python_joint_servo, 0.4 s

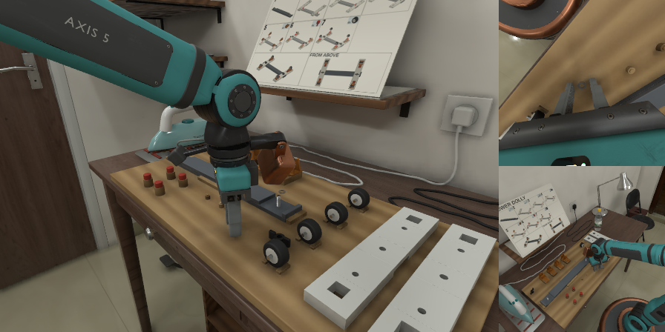R joints -16 -16 133 0 62 24, 438 106 790, 1 0 -100, 14 99 0, 30. Camera 315 -322 1084, 32 87 -38, 94 -35 -2
arm.servo_j([-0.275, -0.280, 2.323, -0.001, 1.088, 0.420])
arm.gripper.move(0.030)

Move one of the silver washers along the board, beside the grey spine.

arm.servo_j([-0.275, -0.277, 2.323, -0.001, 1.087, 0.420])
arm.gripper.move(0.000)
